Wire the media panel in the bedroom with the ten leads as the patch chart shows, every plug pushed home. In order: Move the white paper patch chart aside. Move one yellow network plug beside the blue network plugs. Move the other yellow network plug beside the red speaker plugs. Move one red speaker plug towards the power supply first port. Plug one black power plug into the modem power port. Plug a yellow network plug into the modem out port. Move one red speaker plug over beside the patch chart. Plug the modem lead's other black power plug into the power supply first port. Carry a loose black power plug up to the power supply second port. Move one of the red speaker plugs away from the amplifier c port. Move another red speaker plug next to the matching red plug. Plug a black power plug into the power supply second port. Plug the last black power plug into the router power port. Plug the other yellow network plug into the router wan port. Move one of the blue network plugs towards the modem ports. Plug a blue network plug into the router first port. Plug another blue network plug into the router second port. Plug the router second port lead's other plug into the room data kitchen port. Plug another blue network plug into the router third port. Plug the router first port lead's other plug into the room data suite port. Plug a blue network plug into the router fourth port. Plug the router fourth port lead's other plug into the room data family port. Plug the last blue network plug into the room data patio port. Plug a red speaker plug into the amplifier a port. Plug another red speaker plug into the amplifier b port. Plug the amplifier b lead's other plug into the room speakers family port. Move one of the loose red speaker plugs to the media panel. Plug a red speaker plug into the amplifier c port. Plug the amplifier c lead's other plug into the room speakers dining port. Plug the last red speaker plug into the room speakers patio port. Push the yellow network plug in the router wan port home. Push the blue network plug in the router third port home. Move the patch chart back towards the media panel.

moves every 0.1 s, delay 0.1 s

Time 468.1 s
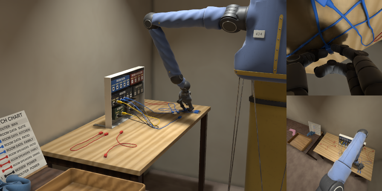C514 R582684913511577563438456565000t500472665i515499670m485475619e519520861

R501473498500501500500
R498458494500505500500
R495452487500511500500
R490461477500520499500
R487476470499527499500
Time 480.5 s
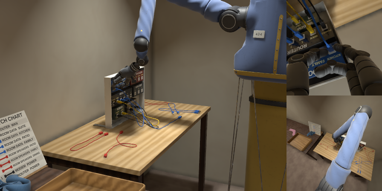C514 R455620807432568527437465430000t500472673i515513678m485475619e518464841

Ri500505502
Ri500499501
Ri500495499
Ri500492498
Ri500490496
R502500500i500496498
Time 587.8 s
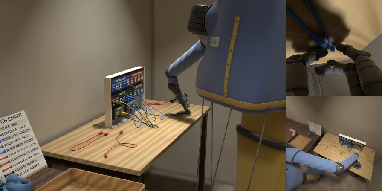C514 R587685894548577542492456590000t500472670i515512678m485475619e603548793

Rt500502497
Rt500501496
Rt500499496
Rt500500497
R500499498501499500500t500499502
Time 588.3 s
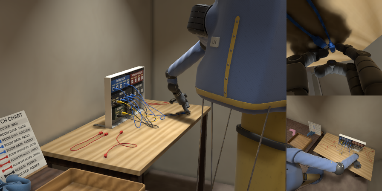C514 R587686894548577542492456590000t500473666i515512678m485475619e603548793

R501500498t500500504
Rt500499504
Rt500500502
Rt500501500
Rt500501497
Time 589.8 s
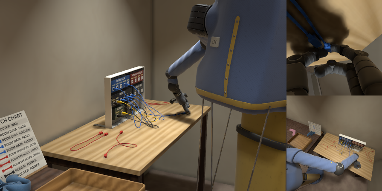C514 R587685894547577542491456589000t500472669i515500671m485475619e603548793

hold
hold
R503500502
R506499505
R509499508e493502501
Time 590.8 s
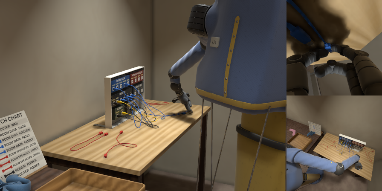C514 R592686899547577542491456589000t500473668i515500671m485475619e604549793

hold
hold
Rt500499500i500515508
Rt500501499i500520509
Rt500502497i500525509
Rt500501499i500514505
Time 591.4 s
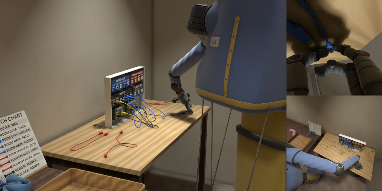C514 R593686899547577543491456589000t500474668i515510676m485475619e604549793

Rt500498502i500499500
Ri500491498
Rt500498503i500490497
Rt500499502
Rt500500499
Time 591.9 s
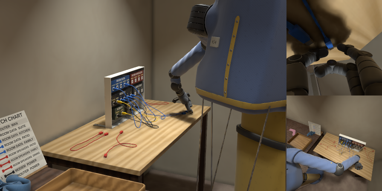C514 R593686899547577543491456589000t500473669i515515679m485475619e604549793

Rt500502496i500499500
Rt500500496
Rt500500499
Rt500498503
hold
Rt500499503
hold
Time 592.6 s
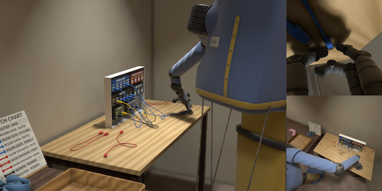C514 R593685899547577543491456589000t500473669i515513678m485475619e604549793

Rt500501499
Rt500503496
Rt500502495
Rt500499500
Rt500497503
Rt500497504
Rt500498503
Rt500500501
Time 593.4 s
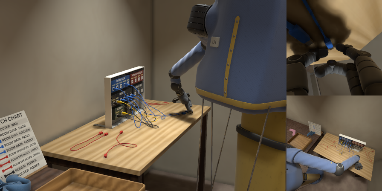C514 R593686899547577543491456589000t500473668i515513678m485475619e604549793

Rt500501499
Rt500503496
Rt500503495
R498499498t500499500
R494499496500499500500t500497503
R492499495t500497504
R492499495500498500500t500498503
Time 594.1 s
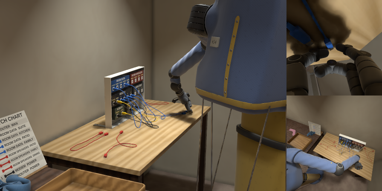C514 R592686899547577543491456589000t500474667i515513678m485475619e604549793

R491499495t500499502
R492499495500498500500t500500501
R492500496t500502497
R493501496500499500500t500502496
R494501496500499500500t500501499
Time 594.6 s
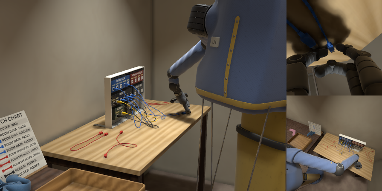C514 R588685897546577544488456589000t500473669i515513678m485475619e604548793

R497501497t500499502
Rt500498503
hold
Rt500499500
Rt500500497
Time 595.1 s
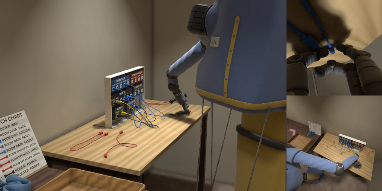C514 R586686896545577545487456589000t500474669i515513678m485475619e604549793

Rt500500496
Rt500499496
Rt500499501
Rt500499504
hold
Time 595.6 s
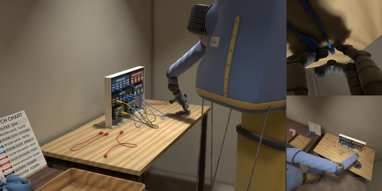C514 R586686896545577544487456589000t500473665i515513678m485475619e604549793

Rt500499503
R501501499t500500501
Rt500501499
Rt500502496
Rt500501496
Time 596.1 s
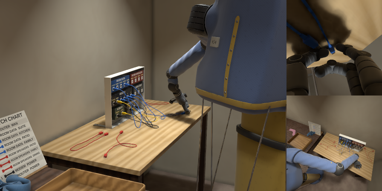C514 R586686896545577544487456589000t500475667i515513678m485475619e604549793

hold
Rt500498503
Rt500497505
hold
Rt500498503i500489494
Rt500497502i500480489
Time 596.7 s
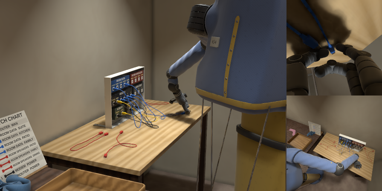C514 R586686896545577544487456589000t500474668i515512678m485475619e604549793

Rt500498500i500481489
Rt500498497i500481487
Rt500499496i500478485
Rt500501496i500478485
Rt500506495i500479484
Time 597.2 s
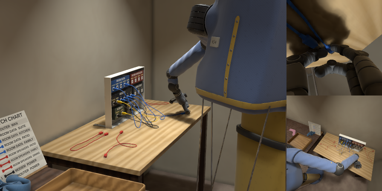C514 R586686897545577544487456589000t500470666i515499670m485475619e604549793

Rt500513495i500479484
Rt500516495i500479484
Ri500479484
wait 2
R500488498500497500500
R499474497500494500500
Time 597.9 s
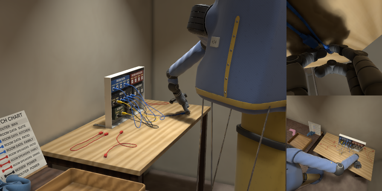C514 R586686896545578544487457589000t500469665i515497668m485475619e605547793

R496460492500491500500e522466501
R489454486500487500500e527459499
R481457477500482499500
R472466469500479499500
R466474463500477499500
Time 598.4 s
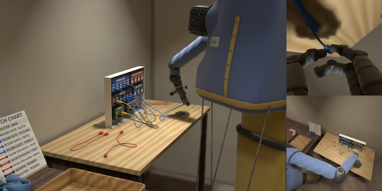C514 R580665890534577554466457584000t500470665i515497668m485475619e620524792

R464477462500477499500
R464479461499477499500
R465479461499477499500
R466478461500477499500
R465478461500477499500
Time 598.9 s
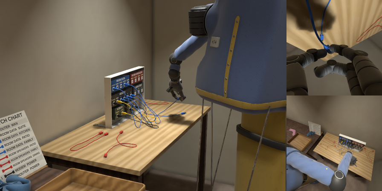C514 R563654873514577562437458566000t500470665i515497668m485475619e625508790

R465478461500476500500
R465478462500476500500
R465478462500476500500
R464478462500476500500
R464478462500476500500
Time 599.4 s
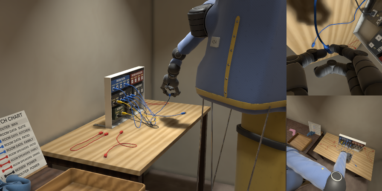C514 R545642854489577563416459535000t500470665i515497668m485475619e627490787

R464478462500477500500e495476496
R465478463501477500500e493473496
R464478463501476500500e492475496
R464478463500476500500e492477496
R464478463500476500500e491479497
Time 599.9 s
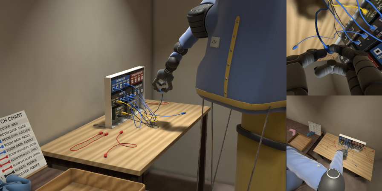C514 R526630835465576555408460497000t500470665i515497668m485475619e625475784

R464478463501476500500e492481497
R464477464501476501500e492484497
R464477463501476501500e492485497
R463478465501477500500e490486499
R459479469500478500500
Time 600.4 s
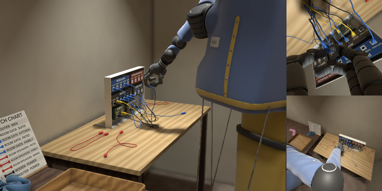C514 R505616814445576535419462456000t500470665i515497668m485475619e619463782

R455480478500481501500
R451484493500486501500
R448490507500492500500
R449501515
R455513517500499501500
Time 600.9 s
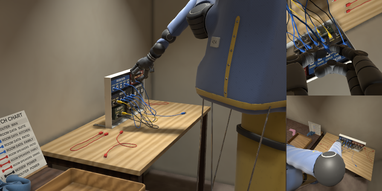C514 R483608808438576521432462438000t500470665i515497668m485475619e608460785

R469523513
R484527507
R493523502
R497516500
R498508498
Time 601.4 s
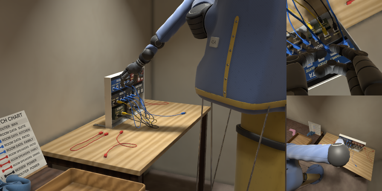C514 R469619815438575520433461437000t500470665i515497668m485475619e594470792

hold
hold
hold
hold
hold
